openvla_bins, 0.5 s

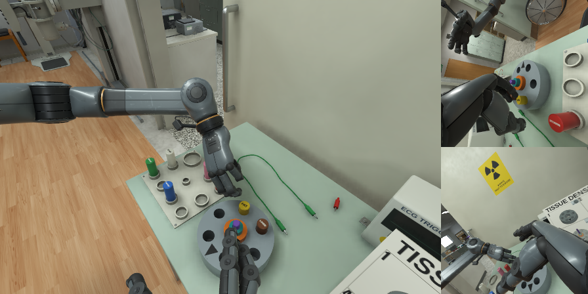R -38 136 259, -28 -40 87, 94 -31 16, 96, tips 17 -13 122, 29 106 123, 6 107 125, -18 107 121. L 31 83 557, 51 63 58, 1 -68 73, 47, tips 16 -15 123, 26 -78 125, 6 -78 125, -13 -40 66. Base. Camera 554, -2 -74 -67

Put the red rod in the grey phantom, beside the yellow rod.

128 128 128 128 128 128 255 128 128 128 128 128 128 128 128 128 128 128 128 100 108 166 128 128 127 126 128 128 128 128 128 128 128 128 128 128 128 128 128 128 128
